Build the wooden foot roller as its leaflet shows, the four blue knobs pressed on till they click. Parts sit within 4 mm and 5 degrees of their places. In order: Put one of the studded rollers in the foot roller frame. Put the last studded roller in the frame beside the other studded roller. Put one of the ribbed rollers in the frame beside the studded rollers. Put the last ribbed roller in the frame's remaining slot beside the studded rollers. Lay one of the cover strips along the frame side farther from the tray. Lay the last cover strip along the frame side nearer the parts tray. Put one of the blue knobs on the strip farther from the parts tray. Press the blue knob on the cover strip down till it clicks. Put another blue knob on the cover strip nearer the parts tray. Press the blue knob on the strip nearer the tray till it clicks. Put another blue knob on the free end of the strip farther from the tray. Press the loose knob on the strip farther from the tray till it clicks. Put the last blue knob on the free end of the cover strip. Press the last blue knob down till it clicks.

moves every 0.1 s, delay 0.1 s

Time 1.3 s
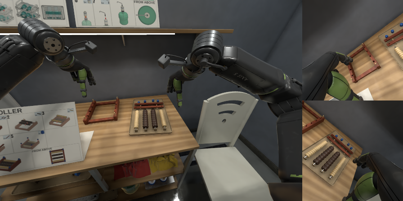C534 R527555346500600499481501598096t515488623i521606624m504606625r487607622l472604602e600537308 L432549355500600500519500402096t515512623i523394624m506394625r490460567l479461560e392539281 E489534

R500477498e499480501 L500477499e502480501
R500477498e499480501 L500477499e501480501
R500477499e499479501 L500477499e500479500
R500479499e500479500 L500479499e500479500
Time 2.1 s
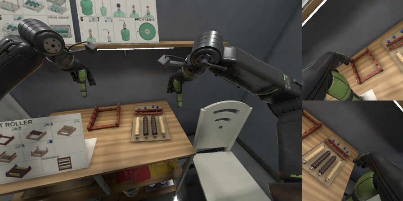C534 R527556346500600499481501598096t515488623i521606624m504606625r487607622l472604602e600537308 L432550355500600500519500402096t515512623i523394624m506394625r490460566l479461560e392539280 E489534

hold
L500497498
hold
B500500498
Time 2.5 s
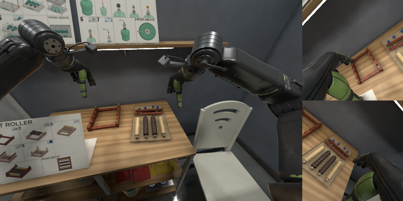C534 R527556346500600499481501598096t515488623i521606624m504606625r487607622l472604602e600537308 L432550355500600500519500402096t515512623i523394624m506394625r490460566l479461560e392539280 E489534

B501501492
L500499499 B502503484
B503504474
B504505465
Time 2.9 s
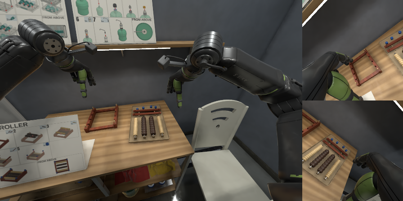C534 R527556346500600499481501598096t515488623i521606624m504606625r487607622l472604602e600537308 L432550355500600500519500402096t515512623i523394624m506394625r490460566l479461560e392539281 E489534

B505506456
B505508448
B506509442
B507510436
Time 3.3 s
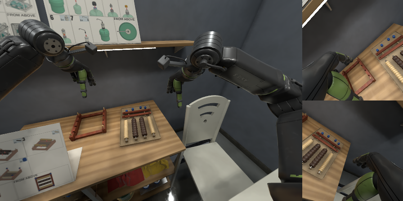C534 R527556346500600499481501598096t515488623i521606624m504606625r487607622l472604602e600537308 L432550355500600500519500402096t515512623i523394624m506394625r490460566l479461560e392539280 E489534

B508510430
R500499499 B509510425
B509511422
B509512420
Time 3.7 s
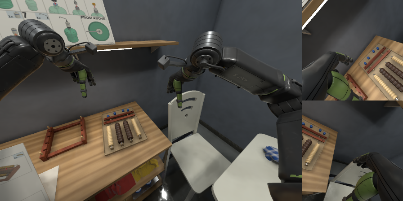C534 R527556346500600499481501598096t515488623i521606624m504606625r487607622l472604602e600537308 L432550355500600500519500402096t515512623i523394624m506394625r490460566l479461560e392539280 E489534

B509512419
B510512419
B510511420
B509511421
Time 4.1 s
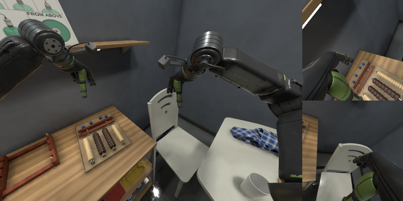C534 R527556346500600499481501598096t515488623i521606624m504606625r487607622l472604602e600537308 L432550355500600500519500402096t515512623i523394624m506394625r490460566l479461560e392539281 E489534

B508511424
B508510429
B508509435
B507509441
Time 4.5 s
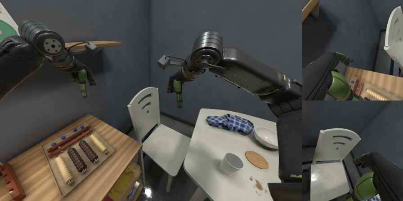C534 R527556346500600499481501598096t515488623i521606624m504606625r487607622l472604602e600537308 L432550355500600500519500402096t515512623i523394624m506394625r490460566l479461560e392539281 E489534

B505508447
B505507455
B504505463
B503504472
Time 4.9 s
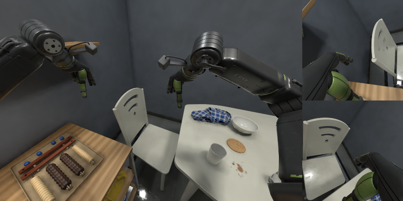C534 R527556346500600499481501598096t515488623i521606624m504606625r487607622l472604602e600537308 L432550355500600500519500402096t515512623i523394624m506394625r490460566l479461560e392539280 E489534

B502503481
B501502491
hold
hold
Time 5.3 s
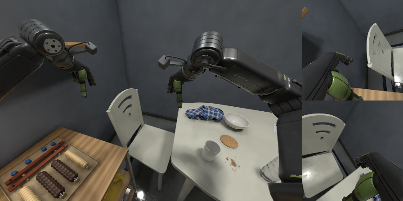C534 R527556346500600499481501598096t515488623i521606624m504606625r487607622l472604602e600537308 L432550355500600500519500402096t515512623i523394624m506394625r490460566l479461560e392539280 E489534

hold
hold
hold
E508501
E529503
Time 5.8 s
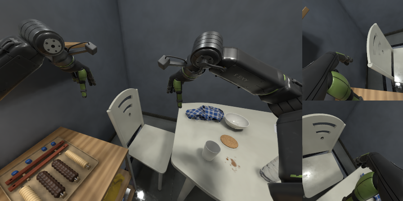C534 R527556346500600499482501598096t515488623i521606624m504606625r487607622l472604602e600537308 L432550355500600500519500402096t515512623i523394624m506394625r490460566l479461560e392539280 E489534

E560507
E593511
E622514
E642516
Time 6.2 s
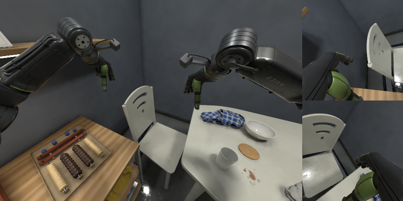C536 R557555335500600499508501600096t515488623i521606624m504606625r487607622l472604602e617537279 L467549369500600500492500400096t515512623i523394624m506394625r490460566l479461560e409538308 E504536

E651517
E650517
E637515
E614513
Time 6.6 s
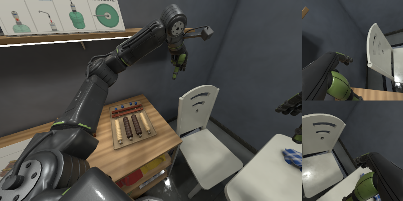C540 R608554282500600499566501575096t515488623i521606624m504606625r487607622l472604602e622535200 L556548363499600500434500425096t515512623i523394624m506394625r490460566l479461560e473537348 E541540

E583509
E549506
hold
hold
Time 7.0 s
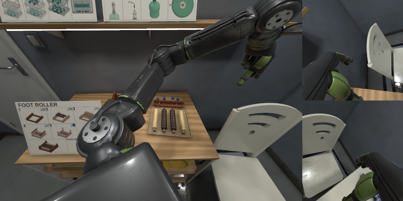C542 R618553242499600499588501547096t515488623i521606624m504606625r487607622l472604602e604535161 L598547336500600500412500453096t515512623i523394624m506394625r490460566l479461560e515536351 E561542

hold
hold
hold
hold
L491507503500501500500t500494501i500509501m500507500
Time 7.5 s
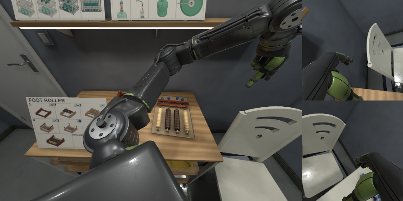C543 R618553240499600499589501546096t515488623i521606624m504606625r487607622l472604602e603535159 L600547334500600500411500454096t515512623i523394624m506394625r490460566l479461560e517536351 E562542

L483517507500503500500t500488501i500515501m500512500
L475526512500504499500t500487501i501513500m500512500
L470532515500505499500t500488500i501511500m500512500
L467535516500506499500t500488500i500512500m500512500
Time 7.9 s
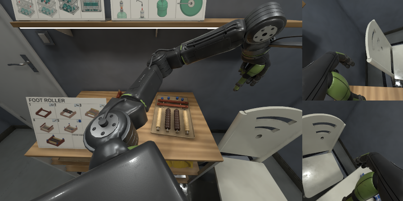C543 R618553240499600500589501546096t515488623i521606624m504606625r487607622l472604602e603535159 L590558339501600501409501459073t515498624i524411625m506408625r490460566l479461560e505544358 E562542

L466536515500507499500t500487500i500511500m500512500
L467535515501508499500t500495500i500505500m500510500
L467535515501508499500t500496500i500503500m500505500
L467535515500508499500t500497500m500503500
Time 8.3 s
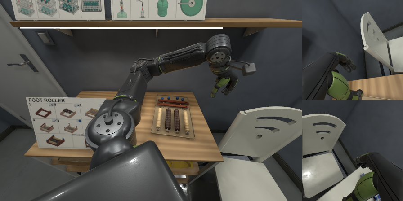C543 R618553240499600499589501546096t515488623i521606624m504606625r487607622l472604602e603535159 L576574346502600502405503470051t515487624i524421625m506421625r490460566l479461560e484554362 E562542

L467536515500509499500t500496500
L467536516500510499500t500494499i500504499m500505499l500500499
L467535516500510499500t500499500i500501500m500501500l500501500
L468535515500511499500i500499500m500499500
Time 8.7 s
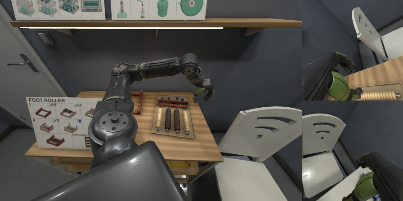C543 R619553241499600499589501546096t515488623i521606624m504606625r487607622l472604602e603535159 L562590353504600501401504484043t515482624i524425625m506425625r490460566l479461559e462556361 E562542

L468536515500511498500
L469538514500512498500
L471538513500512498500l500499500
L476538511500512499500
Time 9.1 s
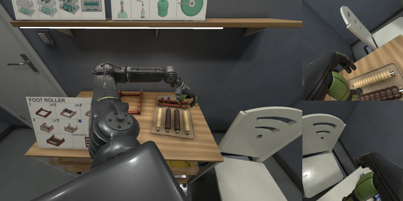C543 R619553241499600499589501546096t515488623i521606624m504606625r487607622l472604602e603535159 L550607359507600499400507501046t515484624i524423625m506423625r490460566l479461560e447553356 E562542

L482537509501511499500
L489530505501509499500
L495521502500507499500
L499510500500504499500
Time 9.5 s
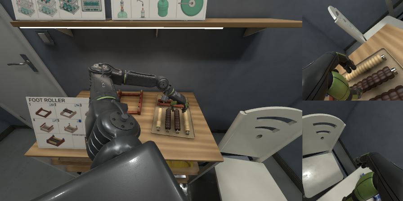C543 R619553241499600499589501546096t515488623i521606624m504606625r487607622l472604602e603535159 L544620362509600498401509515046t515484624i524423625m506423625r490460566l479461560e446553355 E562542

hold
hold
hold
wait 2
L499497497
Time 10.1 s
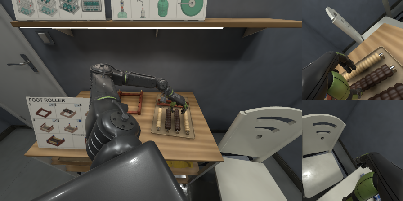C543 R619553241499600499589501546096t515488623i521606624m504606625r487607622l472604602e603535159 L544621362509600499402509516046t515484624i524423625m506423625r490460566l479461560e446553355 E562542

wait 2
L500498499
hold
L500499499
L502503498
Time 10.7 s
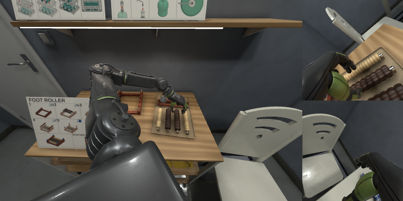C543 R619553241499600499589501546096t515488623i521606624m504606625r487607622l472604602e603535159 L544620362509600499402509516046t515484624i524423625m506423625r490460566l479461560e446553355 E562542

L503509497
L503517497
L503524498500499500500
L502526499
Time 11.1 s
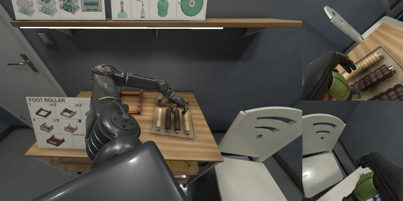C543 R619553241499600499589501546096t515488623i521606624m504606625r487607622l472604602e603535159 L546626361509600498402509516046t515484624i524423625m506423625r490460566l479461560e448556356 E562542

L502524499
L501519498
L501515498
L500512499
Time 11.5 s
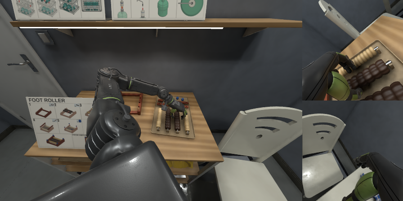C543 R619553241499600499589501546096t515488623i521606624m504606625r487607622l472604602e603535159 L546636361509600498402509515046t515484624i524423625m506423625r490460566l479461560e451559357 E562542

L500509499
L500505499
hold
hold
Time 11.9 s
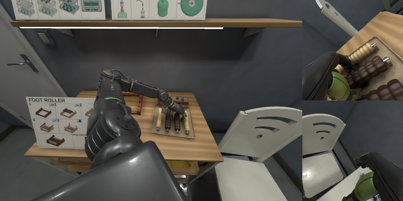C543 R619553241499600499589501546096t515488623i521606624m504606625r487607622l472604602e603535159 L547640361509600498402509515046t515484624i524423625m506423625r490460566l479461560e452560357 E562542

Lt500495500i500504500m500504500
Lm500505500
Lt500495500i500505500m500505500
L500498499t500496500i500504500m500505500
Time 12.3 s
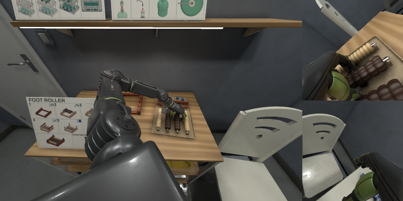C543 R619553241499600499589501546096t515488623i521606624m504606625r487607622l472604602e603535159 L547640361509600498402509515038t515480624i524426625m506427625r490460566l479461560e452560357 E562542

Lt500501500i500504500m501500500
Lt500497499i500501500m500501499
Lt501487497i499504499m500505498r500499498l500500498
Lt502478495i499508498m500510497r500500497
L500497499t502477494i499510498m500511497r500500497l501500497
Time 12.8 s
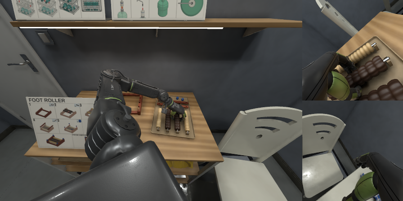C543 R619553241499600499589501546096t515488623i521606624m504606625r487607622l472604602e603535159 L547640361509600498402509515035t515478624i524428625m506428625r490460565l479461558e452560357 E562542

L500486499i499511497r500500497
L499473499m499512496r500500497l501499498
L497462500500495501500r500500497l500500498
L493457502500490501500t501478494r500500497l500500498
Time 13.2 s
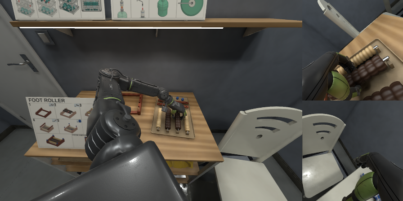C543 R619553241499600499589501546096t515488623i521606624m504606625r487607622l472604602e603535159 L546633361508600498401509514033t516477624i524429625m506429625r490460561l479460555e449557356 E562542

L483463508500485501500
L472475515500482502500i499510498m500511497r500499497l500499498
L465486519500481502500e473482485
L463492520500482502500e473486483
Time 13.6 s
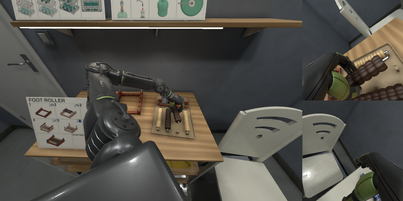C543 R619553241499600499589501546096t515488623i521606624m504606625r487607622l472604602e603535159 L538620366506600500401506491033t515477624i524429625m506429625r491459558l479460553e439548351 E562542

L463495520499482502500r499499499l500499498
L463497520499481502500
L463498520500481502500
L463498520500481502500r500498499
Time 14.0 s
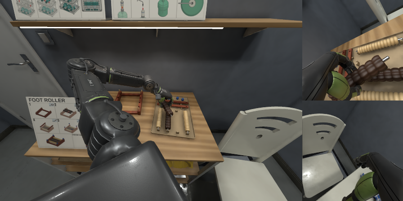C543 R619553241499600499589501546096t515488623i521606624m504606625r487607622l472604602e603535159 L522619376503600501407503463033t515477624i524429625m506429625r490458556l478458551e430542344 E562542

L463498520499481502500
L462498520499481502500
L463498521499482502500
L463498521499482502500
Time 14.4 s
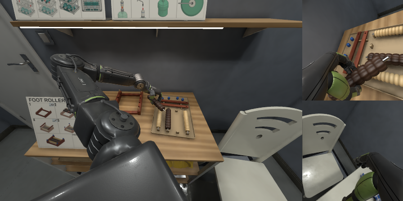C543 R619553241499600499589501546096t515488623i521606624m504606625r487607622l472604602e603535159 L505619385501600500421500439033t515477624i524429625m506429625r490457556l478458551e425537338 E562542

L463498521499481502500e490497489
L463498520499481501500
L463498521499481501500
L463498521499482502500
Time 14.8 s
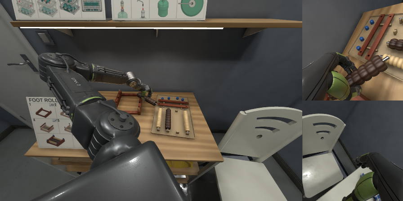C543 R619553241499600499589501546096t515488623i521606624m504606625r487607622l472604602e603535159 L489619395499600498442498419033t515477624i524429625m506429625r490457556l478458551e421535334 E562542

L463498520499482501500
L463498520498481501500
L463499521498481501500
L463500521499481501500
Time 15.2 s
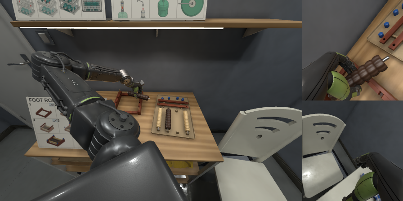C543 R619553240499600499589501546096t515488623i521606624m504606625r487607622l472604602e604535159 L473619404498600494467494406033t515477624i524429625m506429625r490457556l478458551e421534333 E562542

L465501519499482501500
L468502518498484501500
L476503514499487500500
L485505508500491500500
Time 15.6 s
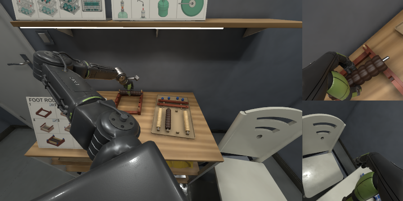C543 R619553240500600499589501546096t515488623i521606624m504606625r487607622l472604602e604535159 L458620413500600491492491401033t515477624i524429625m506429625r490457556l478458551e422535334 E562542

L493503503
L498499501500499501500
hold
L501498499
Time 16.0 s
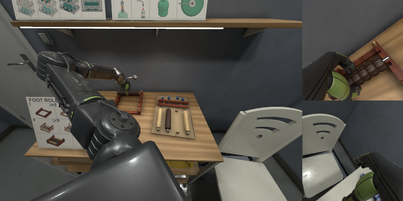C543 R619553240499600499589501546096t515488623i521606624m504606625r487607622l472604602e604535159 L455622414500600491498491400033t515477624i524429625m506429625r490457556l478458551e422535335 E562542

hold
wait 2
L501499499
hold
L501498499
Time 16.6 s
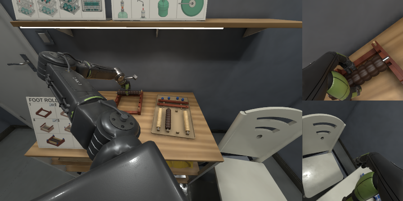C543 R619553240499600499589501546096t515488623i521606624m504606625r487607622l472604602e604535159 L456622414500600491497491400033t515477624i524429625m506429625r490457556l478458551e422535335 E562542

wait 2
L500500502500500501500
L500504505500500502500
L500513503e504509507
L500521501
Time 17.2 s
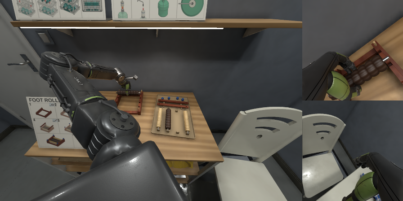C543 R619553240499600499589501546096t515488623i521606624m504606625r487607622l472604602e604535159 L455624416498600491498491400033t515477624i524429625m506429625r490457556l478458551e424537337 E562542

L501522499
L499518499
L500513499
L500510499
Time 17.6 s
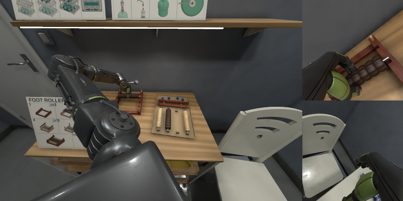C543 R619553240499600499589501546096t515488623i521606624m504606625r487607622l472604602e604535159 L455634416498600491498491400033t515477624i524429625m506429625r490457556l478458551e426540340 E562542

L500507499
L500505499
L500504499
L501503499
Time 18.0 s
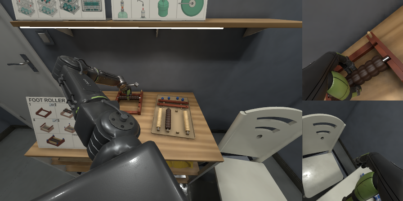C543 R619553240499600499589501546096t515488623i521606624m504606625r487607622l472604602e603535159 L455637416498600491498491400033t515477624i524429625m506429625r490457556l478458551e427541341 E562542

hold
hold
L500498499
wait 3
Lt501489498i499505499m500506498
Lt501500500i500501500m500501500
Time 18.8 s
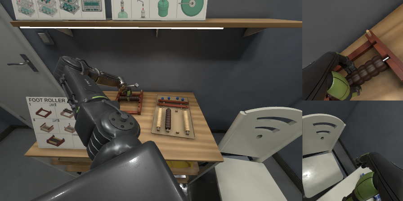C543 R619553240499600499589501546096t515488623i521606624m504606625r487607622l472604602e603535159 L455638416498600491498491400034t515477624i524429625m506429625r490457556l478458551e427541342 E562542

Lt500502500i500498500m500498500
Lt500503500i500496500m500496500
hold
Li500499500
